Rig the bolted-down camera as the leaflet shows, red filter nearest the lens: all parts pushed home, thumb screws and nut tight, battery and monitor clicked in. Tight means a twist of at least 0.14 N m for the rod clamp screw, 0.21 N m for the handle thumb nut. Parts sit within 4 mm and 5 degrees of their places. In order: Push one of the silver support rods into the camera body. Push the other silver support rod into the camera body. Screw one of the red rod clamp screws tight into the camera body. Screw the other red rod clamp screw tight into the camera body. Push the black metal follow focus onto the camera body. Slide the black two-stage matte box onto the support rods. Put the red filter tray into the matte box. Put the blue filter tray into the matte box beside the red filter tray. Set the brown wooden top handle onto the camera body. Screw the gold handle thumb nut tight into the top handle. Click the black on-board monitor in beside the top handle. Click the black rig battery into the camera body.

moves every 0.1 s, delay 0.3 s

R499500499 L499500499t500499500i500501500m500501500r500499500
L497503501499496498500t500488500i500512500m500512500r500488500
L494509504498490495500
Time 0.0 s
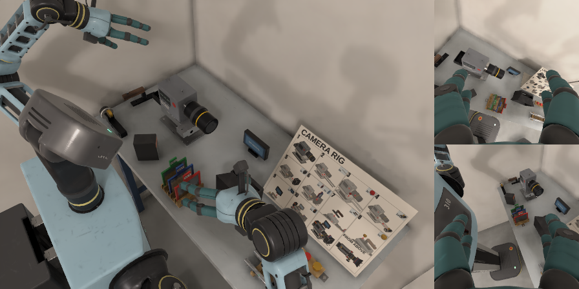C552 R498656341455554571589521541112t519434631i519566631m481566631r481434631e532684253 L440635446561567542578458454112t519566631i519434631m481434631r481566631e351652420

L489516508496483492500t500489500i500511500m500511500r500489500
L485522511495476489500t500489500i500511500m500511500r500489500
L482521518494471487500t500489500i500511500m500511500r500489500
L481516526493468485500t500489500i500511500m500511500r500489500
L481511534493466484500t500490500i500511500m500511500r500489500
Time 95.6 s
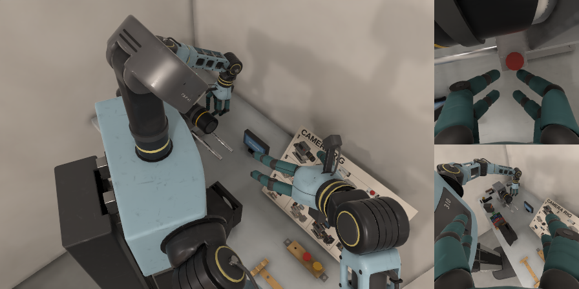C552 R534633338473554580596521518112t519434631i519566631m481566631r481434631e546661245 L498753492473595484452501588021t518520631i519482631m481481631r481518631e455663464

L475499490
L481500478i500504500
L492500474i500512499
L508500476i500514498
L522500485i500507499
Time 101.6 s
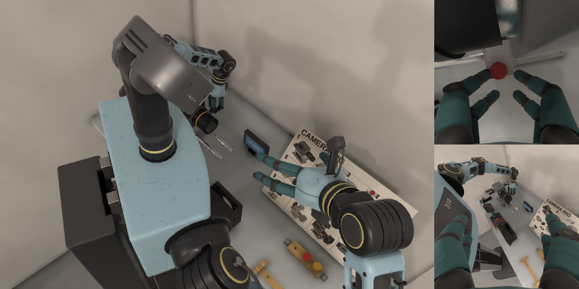C552 R535633338473554580596522518112t519434631i519566631m481566631r481434631e546661244 L491752493473595485451500587030t518518631i519472632m481481631r481518631e451661464

L529501501i500499500
L525501513t499492498
L515501520t499487498
L496499521t500488498
L480498517t500498500
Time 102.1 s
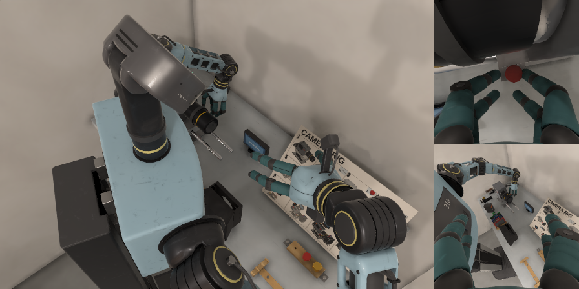C552 R533632339473554580596521518112t519434631i519566631m481566631r481434631e546661245 L495753490473595485451500587029t519528633i519483631m481481631r481518631e452662464

L471498507t500502500
L471499497
L479500484
L485500475i500508499
L500500474i500514498
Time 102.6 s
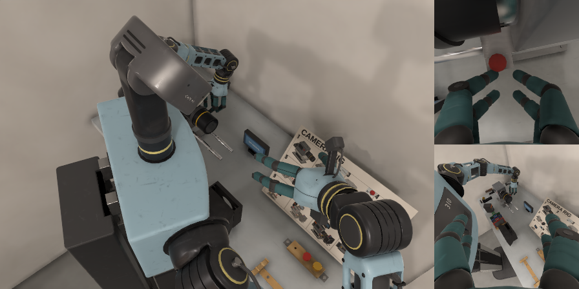C552 R534632338473554580596521518112t519434631i519566631m481566631r481434631e546661244 L494753496474595485452501587023t518517631i519478632m481481631r481518631e455663464

L515499480i500512498
L525500491i500504499
L529500501i500499500
L525501513t499493499
L517500521t499488498
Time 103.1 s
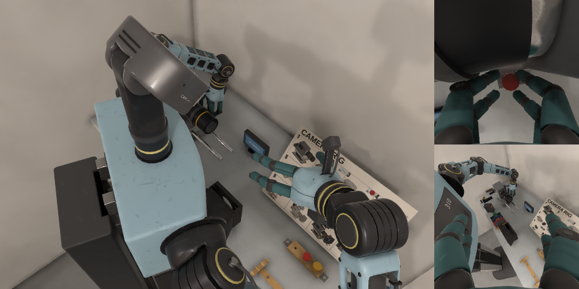C552 R533632338473554580596521518112t519434631i519566631m481566631r481434631e546661244 L491752488473595485451500587024t519523632i519483631m481481631r481518631e449660464

L498499521t499488498
L481498517t500497499
L470498507t500501500
L470499497
L479500484
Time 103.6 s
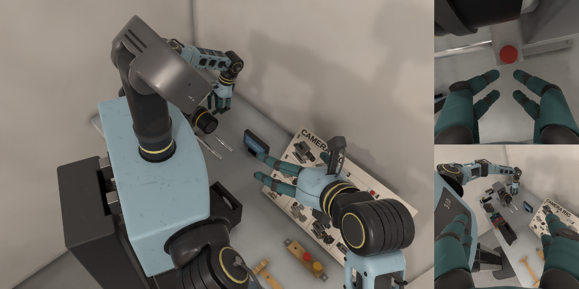C552 R536633338473554580596522518112t519434631i519566631m481566631r481434631e546661244 L498753495473595484452501588018t518516631i519482631m481481631r481518631e457665463

L482501474
L482500473i500504500
Li500506500
hold
Li500501500
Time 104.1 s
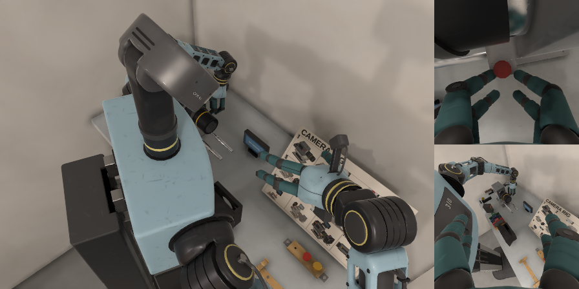C552 R536633339473554580596522518112t519434631i519566631m481566631r481434631e546661244 L493753493473595484451500587024t519518631i519477631m481481631r481518631e450661465

Lt500501501
Lt500502501
L503500495i500499500m500497501
L513500491
L522500491m500495502
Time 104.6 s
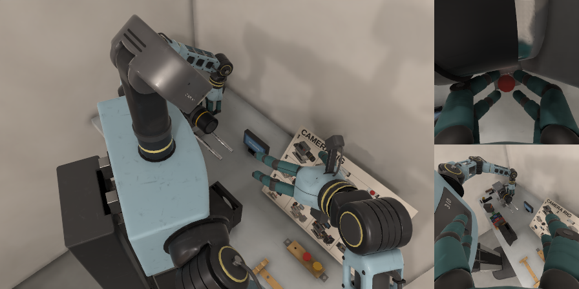C552 R535633338473554580596521518112t519434631i519566631m481566631r481434631e546661244 L489753490473595485451500587019t518518631i519482631m481483630r481518631e447659465

L528500497m500497501
L527500508t500495498m500499500
L523500520t499490498m500501500
L509500523t498485497
L490499521t499490498m500501500
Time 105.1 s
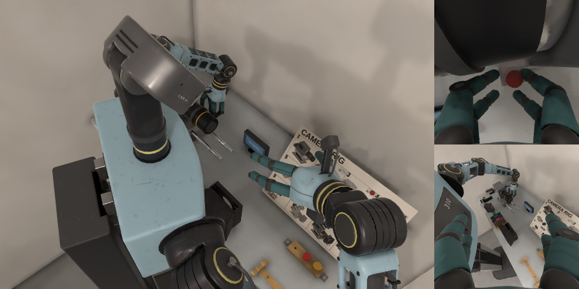C552 R533632338473554580596521518112t519434631i519566631m481566631r481434631e546661245 L493753488473595485451500587031t520529633i519482631m481480632r481518631e450662464

L475498512t499499500
L469498501t500502500
L474498489
L480500478t500502500
L488500470i500504499
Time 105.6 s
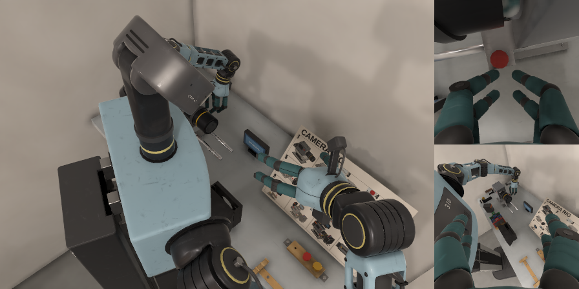C552 R535633338473554580596522518112t519434631i519566631m481566631r481434631e546661244 L494753496473595485452501588019t518516631i519481631m481481631r481518631e456664463

L497499469i500502500
L512497480
L526499494i500502500
L529501509t500495499
L525501520t500491498i500499500
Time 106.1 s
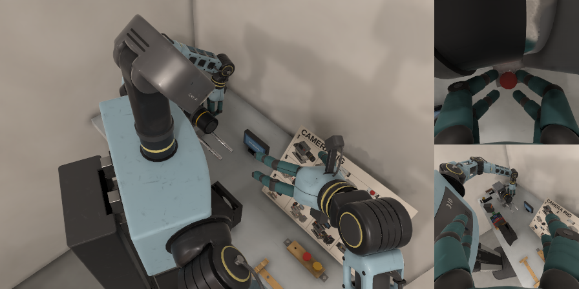C552 R535633338473554580596521518112t519434631i519566631m481566631r481434631e546661244 L490753490473595485451500587023t518520631i519480631m481481631r481518631e447660465

L514500520500496500500t499487497
L497499513501490500500
L485498503501483500500t500499500
L478498497501480499500t500502501
L481499495500482499500
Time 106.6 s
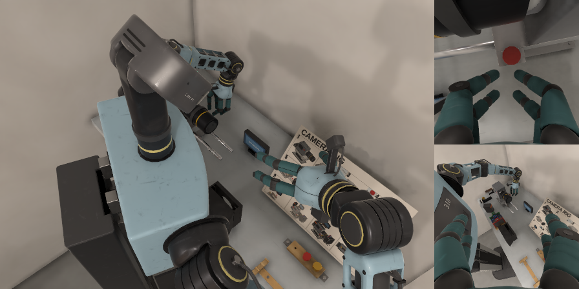C552 R536633338473554580596522518112t519434631i519566631m481566631r481434631e546661244 L499753494473595484449501586019t519517630i519482631m481481631r481518631e457665463

L487500495500487500500
L494500495500492500500
hold
hold
Li500501501
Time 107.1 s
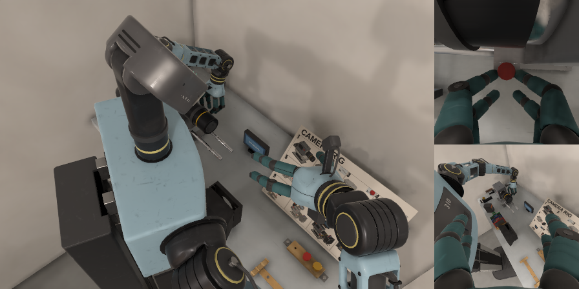C552 R533632338473554580596521518112t519434631i519566631m481566631r481434631e546661244 L492753493478595479432500573022t519519631i519481631m481481631r481518631e452663464

Li500501500
L498499498
hold
Lm500506500r500496501
hold
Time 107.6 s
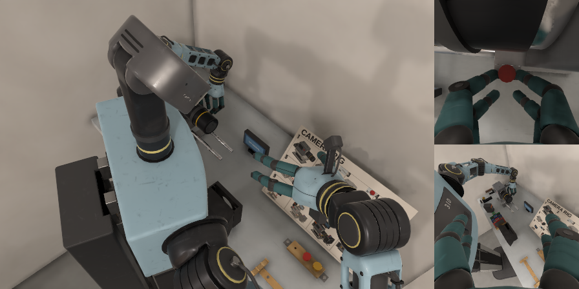C552 R534632338473554580596521518112t519434631i519566631m481566631r481434631e546661244 L491753492479595478429500571023t519520631i519480631m481481631r481518631e450662464

Lm500506500r500495500
Lt500493498i500509497m500508497r500492497
Lt500482493i500526489m500523488r500477488
Lt500473486i500539477m500534476r500466476
L500499498500501500500t500471484i500542472m500532475r500468475
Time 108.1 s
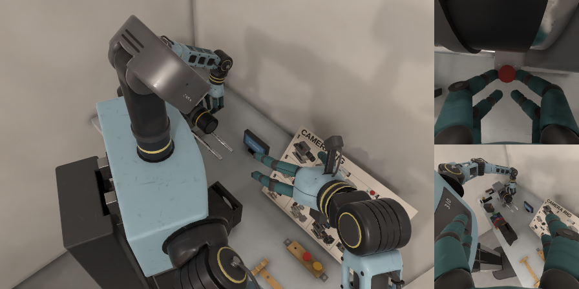C552 R534632338473554580596521518112t519434631i519566631m481566631r481434631e546661244 L491753492478595478429500571023t519520631i519480631m481487631r481514631e450662464

L501499497500508500500t500470484i500542472m500530477r500470477
L502498496500515500500
L502498495500521500500
L502498495500523500500t500471485
L502499494500524500500
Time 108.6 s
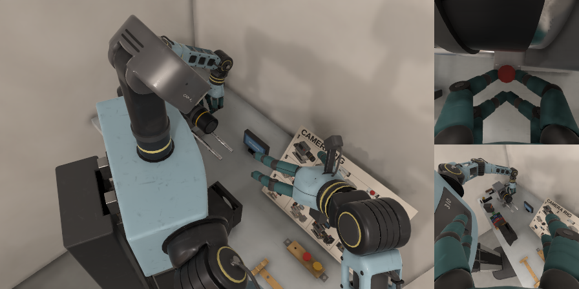C552 R534632338473554580596521518112t519434631i519566631m481566631r481434631e546661244 L491753492478595478431500572018t519517630i519483631m481495627r481505627e450662464

L502499494500523500500
L501498495500517500500
hold
hold
hold
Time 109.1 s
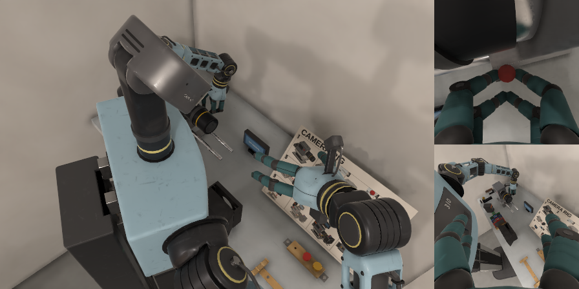C552 R534632338473554580596521518112t519434631i519566631m481566631r481434631e546661244 L493753491472595487459501591018t520517631i519483630m481495627r481505627e450662464

hold
Lt499484493i500523489m500516490r500484490
Lt500499500i500499500m500501500r500501500
Lt500502500i500498500m500498500r500502500
Lt500504500i500496500m500496500r500504500
Lt499508500i500492500m500486502r500512502
Lt499509500i500491500m500484503r500514503
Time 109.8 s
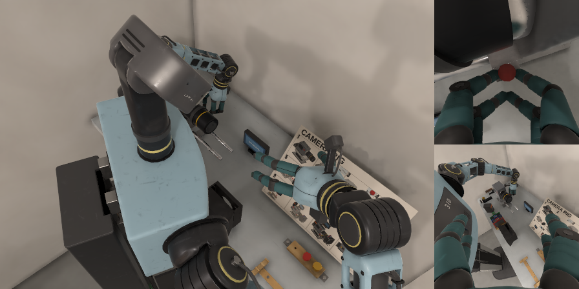C552 R534632338473554580596521518112t519434631i519566631m481566631r481434631e546661244 L493753491472595488463501593019t520518631i519483631m481495627r481506627e450662464

Lt499505500i500495500m500485503r500514503
Lt499500500m500490502r500510502
hold
hold
Lm500498500r500502500
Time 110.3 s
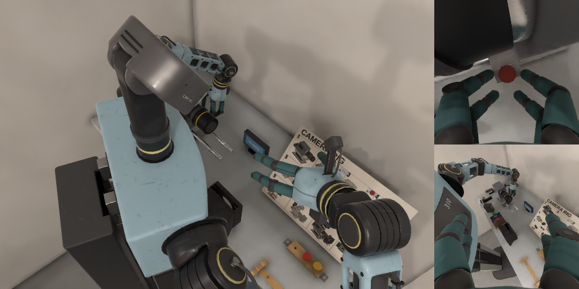C552 R534632338473554580596521518112t519434631i519566631m481566631r481434631e546661244 L492753490471595488464501593038t519528631i519474631m481480630r481519630e450662464

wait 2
L500485500t500501500i500499500m500498500r500502500
L503469499500502500500
L509452492500507500500
L516444482499515500500
L520445469498524500500
